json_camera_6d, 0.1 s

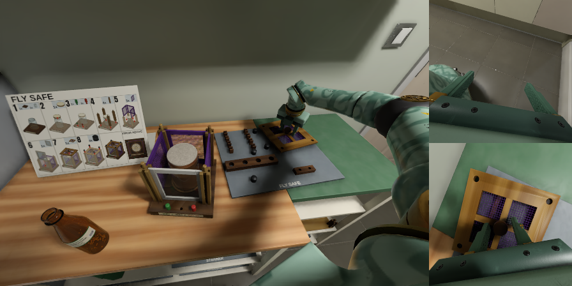R 338 -59 751, 17 56 81, 75 47 -48, 46. L -223 902 339, 32 95 4, -93 33 -15, 110. Base. Head -27 44. Camera 1350, 0 -72 -70
{"right": {"position": [0.338, -0.059, 0.751], "rotation": [0.645, -0.686, 0.337, 0.745, 0.467, -0.476], "gripper": 0.046}, "left": {"position": [-0.223, 0.902, 0.339], "rotation": [0.156, -0.010, -0.988, -0.933, 0.326, -0.151], "gripper": 0.110}, "base": [0.000, 0.000, 0.000], "head": [-0.465, 0.773]}

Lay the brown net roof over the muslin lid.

{"right": {"position": [0.339, -0.059, 0.751], "rotation": [0.645, -0.686, 0.336, 0.745, 0.467, -0.476], "gripper": 0.046}, "left": {"position": [-0.223, 0.903, 0.339], "rotation": [0.156, -0.010, -0.988, -0.933, 0.326, -0.151], "gripper": 0.110}, "base": [0.000, 0.000, 0.000], "head": [-0.464, 0.772]}
